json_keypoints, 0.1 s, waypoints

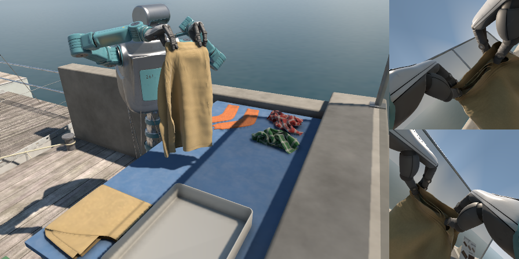R 639 -87 548, 73 24 -64, 61 20 77, 1, tips 19 34 125, 21 52 126, 4 49 126. L 641 34 546, 75 -11 -65, -64 9 -76, 0, tips 15 -36 125, 22 -51 126, 3 -49 125. Base. Camera 1670 -516 752, -80 39 -46, 45 89 -3
{"right": {"points": [551.6, -115.3, 624.5, 633.0, -89.1, 539.7, 645.8, -84.9, 555.9], "thumb": [19.4, 34.2, 124.6], "index": [21.2, 51.9, 126.1], "middle": [4.0, 48.6, 126.4]}, "left": {"points": [550.7, 46.6, 624.0, 634.8, 34.7, 538.7, 647.7, 33.0, 553.9], "thumb": [14.9, -35.8, 124.8], "index": [21.6, -51.4, 126.0], "middle": [2.7, -48.8, 124.7]}, "base": [0.0, 0.0, 0.000]}

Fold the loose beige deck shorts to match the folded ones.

{"right": {"points": [551.6, -116.4, 624.9, 633.4, -89.9, 540.6, 645.6, -85.9, 556.0], "thumb": [20.3, 71.1, 106.7], "index": [18.2, 24.2, 111.3], "middle": [5.3, 34.8, 117.9]}, "left": {"points": [551.1, 46.1, 623.8, 635.3, 34.3, 538.5, 648.2, 32.6, 553.8], "thumb": [19.7, -74.5, 105.1], "index": [17.6, -24.8, 111.5], "middle": [5.2, -38.4, 118.6]}, "base": [3.0, -23.0, 0.017]}
